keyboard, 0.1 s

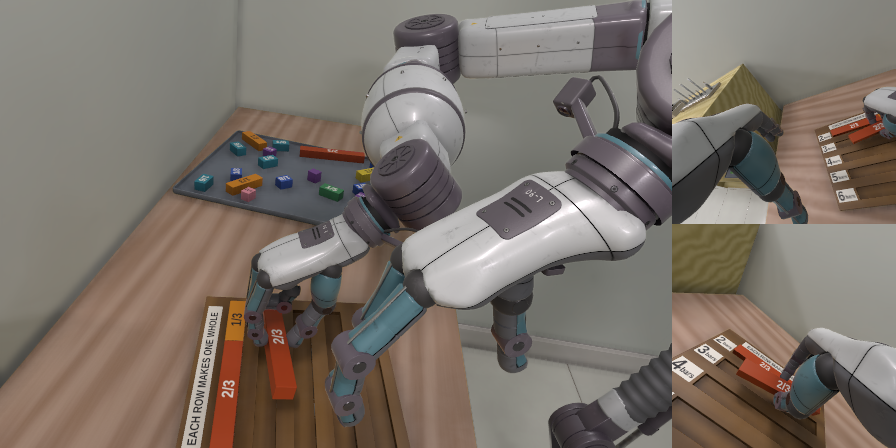R -15 460 485, -15 99 -4, -97 -15 -18, 9, tips 21 37 153, 24 79 155, 9 54 87. L 110 281 275, 0 100 0, 95 0 32, 119, tips 22 14 152, 30 -130 154, 6 -130 154. Base. Camera 543, 7 51 86, 99 -13 0

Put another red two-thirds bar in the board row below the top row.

R> a1 f5 s10 e2 j1 x9 middle 0 0 -1
